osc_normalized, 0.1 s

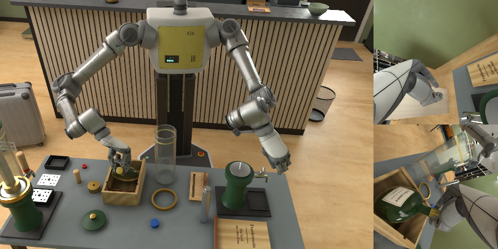R 611 -297 154, 48 -7 -87, 18 98 1, 9, tips 16 34 134, 16 70 135, 7 48 68, -11 47 60. L 774 268 278, -8 36 -93, -96 -28 -2, 6, tips 16 -35 134, 17 -67 136, 7 -47 80, -11 -43 71. Base. Camera 1459 -176 1046, -78 13 -62, 13 99 4

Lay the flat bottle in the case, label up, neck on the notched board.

[0.062, -0.012, -0.058, 0.000, 0.000, 0.000, 1.00, 0.000, 0.000, 0.000, 0.000, 0.000, 0.000, 0.000, 0.000, 0.000, 0.000, 0.000, 0.000, 0.000, 0.000, 0.000, 0.000, 0.000, 0.000, 0.89, 0.000, 0.000, 0.000, 0.000, 0.000, 0.000, 0.000, 0.000, 0.000, 0.000, 0.000, 0.000, 0.000, 0.000, 0.000]
